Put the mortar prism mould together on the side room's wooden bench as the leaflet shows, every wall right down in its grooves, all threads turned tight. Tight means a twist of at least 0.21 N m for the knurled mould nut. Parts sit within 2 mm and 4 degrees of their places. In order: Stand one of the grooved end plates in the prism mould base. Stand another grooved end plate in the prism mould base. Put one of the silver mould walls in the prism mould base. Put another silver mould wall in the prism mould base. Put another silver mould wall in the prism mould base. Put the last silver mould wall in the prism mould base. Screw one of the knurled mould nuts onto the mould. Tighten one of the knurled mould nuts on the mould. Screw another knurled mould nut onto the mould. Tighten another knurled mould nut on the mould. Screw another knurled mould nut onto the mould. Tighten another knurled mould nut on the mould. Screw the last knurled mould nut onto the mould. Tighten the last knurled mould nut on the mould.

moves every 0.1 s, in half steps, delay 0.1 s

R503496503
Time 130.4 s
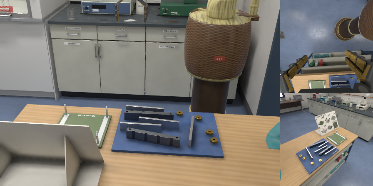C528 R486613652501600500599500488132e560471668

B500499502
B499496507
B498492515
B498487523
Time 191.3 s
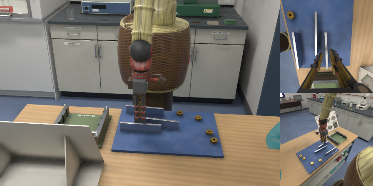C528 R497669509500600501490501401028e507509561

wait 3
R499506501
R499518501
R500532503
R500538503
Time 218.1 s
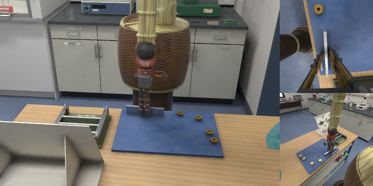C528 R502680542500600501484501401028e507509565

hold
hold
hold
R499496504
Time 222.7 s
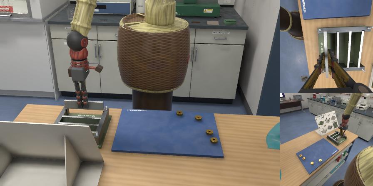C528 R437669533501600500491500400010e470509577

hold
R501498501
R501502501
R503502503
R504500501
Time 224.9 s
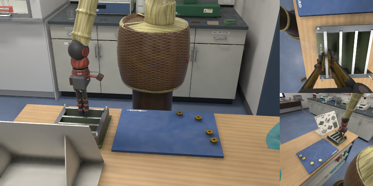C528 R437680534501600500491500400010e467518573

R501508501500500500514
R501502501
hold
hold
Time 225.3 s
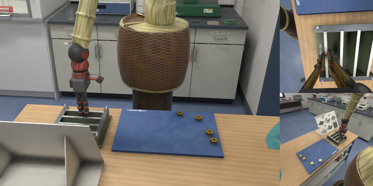C528 R437681533501600500491500400014e466519573

hold
R504498501
hold
hold
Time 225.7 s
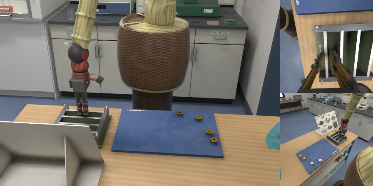C528 R437681533501600500491500400024e466519573

hold
R501482501500500500522
R503466503
R509438502499498501500
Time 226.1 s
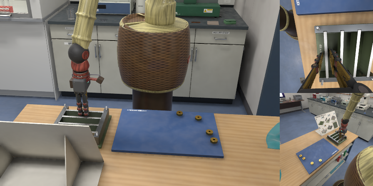C528 R437678533501600500491500400024e467517574

R523422504500494500500
R555432504500482500500
R591460506501470501500
R612484506501462501500
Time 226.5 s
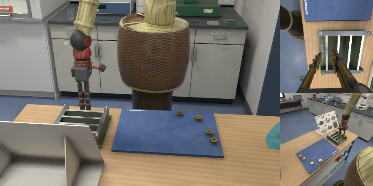C528 R445667534500600500500500400043e476505577

R615492503501462499500
R615498506501462499500
R612498506501462499500
R614498508500462497500
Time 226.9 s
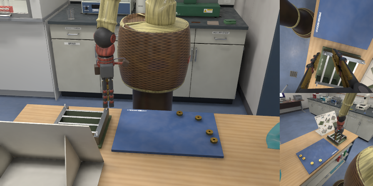C528 R468666535499600500527501404046e490501574

R614498508500462497500
R614498508499462499500
R614498508500462500500
R614498508500462497500
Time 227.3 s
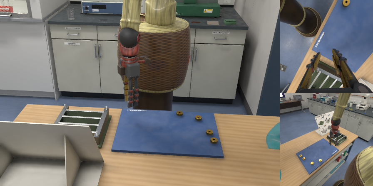C528 R495666537499600500555501417046e504498573

R614498508500464497500
R612498506500464497500
R612500506500462497500
R607504507500462497500
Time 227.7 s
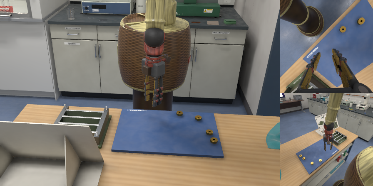C528 R516666538499600500573501432046e520497572

R600508508501462499500
R585514506501462499500
R571522504500462497500
R548528503500462497500
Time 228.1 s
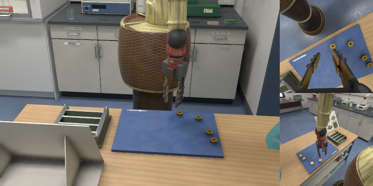C528 R535669540499600501589502455046e533500570

R529530504500464497500
R513524504500476497500
R506514503499488499500
hold
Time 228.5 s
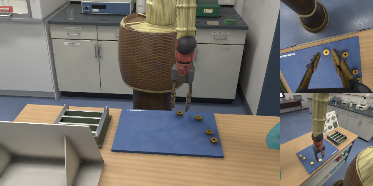C528 R541675540499600501597501476046e537505568

R500500503
hold
hold
hold
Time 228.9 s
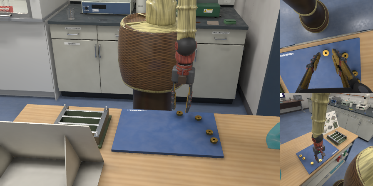C528 R542675540500600501597501476046e537505567

hold
R496496502
R495496503
hold
hold
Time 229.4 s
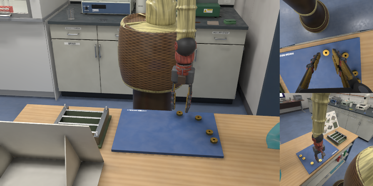C528 R541675540500600500597500476046e536505568

hold
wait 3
R499506501
R497516500
R499524501
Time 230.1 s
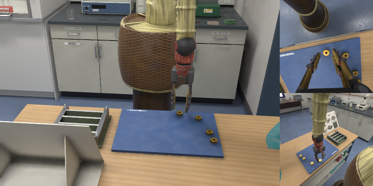C528 R541677540500600501597501476046e536507566

R499524501
R497518503
R497510503
hold
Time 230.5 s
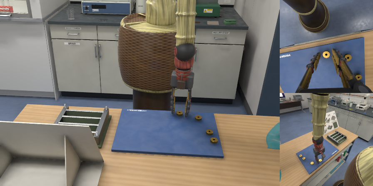C528 R541681539500600501597501476046e537511564

hold
R500498503499498499460
R500498503500498500460
R499498501500500500460
